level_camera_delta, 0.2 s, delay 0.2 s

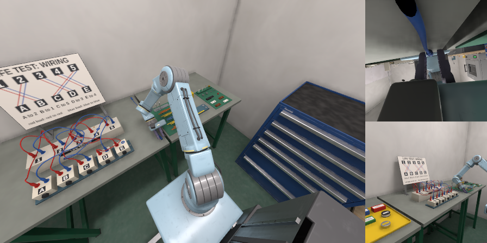R -149 631 440, 42 71 -57, 81 0 59, 21. Base. Camera 1497, 0 74 67, 100 0 0

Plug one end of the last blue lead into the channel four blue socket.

R501503499500500499479 B500500500
